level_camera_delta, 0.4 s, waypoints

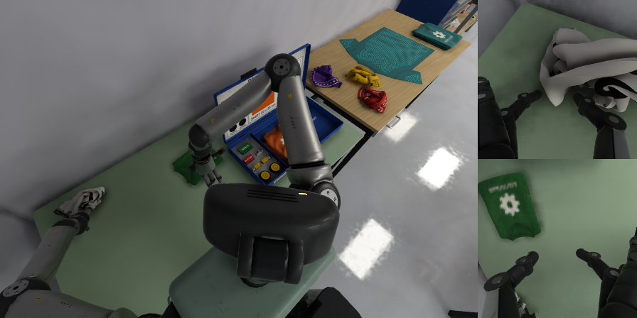R -121 813 420, -5 100 6, 65 8 -76, 59, tips 0 -39 145, 23 103 129, 0 37 147, -23 100 131. L -723 1031 284, -53 79 32, 51 0 86, 47, tips 0 33 145, 23 -101 131, 0 -32 147, -23 -102 130. Base. Camera 1053, 2 85 52, 100 -3 0

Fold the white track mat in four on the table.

R500500500500500500501t500500500i500500501r500503497 L500502500500500500501t500501500i500498498m500500500r500499499 B500500500
